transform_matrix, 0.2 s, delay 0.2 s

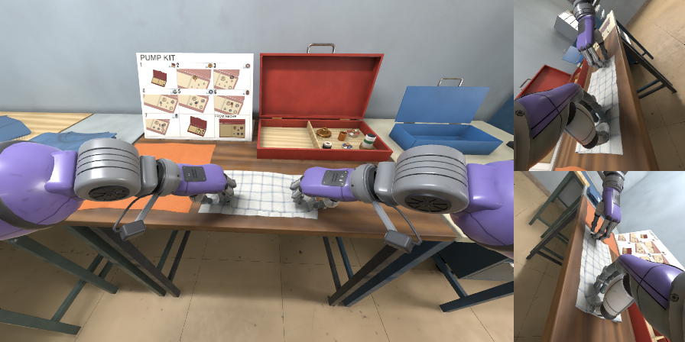R 480 -107 824, 37 0 -93, 36 92 14, 25, tips 15 27 124, 24 67 125, 6 67 125, -10 41 65. L 480 116 824, 38 1 -93, -37 92 -14, 25, tips 15 -27 124, 23 -66 125, 6 -67 125, -10 -40 66. Base. Head 3 41. Camera 212 4 1152, 75 4 -66, 5 -100 0
right matrix: -0.858 0.359 0.367 0.480 0.387 0.922 0.003 -0.107 -0.337 0.144 -0.930 0.824; gripper: 0.025; thumb: 0.015 0.027 0.124; index: 0.024 0.067 0.125; middle: 0.006 0.067 0.125; ring: -0.010 0.041 0.065
left matrix: -0.850 -0.367 0.378 0.480 -0.394 0.919 0.006 0.116 -0.349 -0.144 -0.926 0.824; gripper: 0.025; thumb: 0.015 -0.027 0.124; index: 0.023 -0.066 0.125; middle: 0.006 -0.067 0.125; ring: -0.010 -0.040 0.066
base: 0.000 0.000 0.000
head: 0.052 0.721

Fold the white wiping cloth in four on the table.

right matrix: -0.863 0.352 0.363 0.476 0.378 0.926 0.002 -0.099 -0.335 0.139 -0.932 0.847; gripper: 0.034; thumb: 0.015 0.022 0.124; index: 0.024 0.071 0.125; middle: 0.006 0.072 0.125
left matrix: -0.861 -0.358 0.362 0.489 -0.383 0.924 0.001 0.113 -0.334 -0.138 -0.932 0.850; gripper: 0.033; thumb: 0.015 -0.022 0.124; index: 0.024 -0.071 0.125; middle: 0.006 -0.072 0.125; ring: -0.010 -0.040 0.065
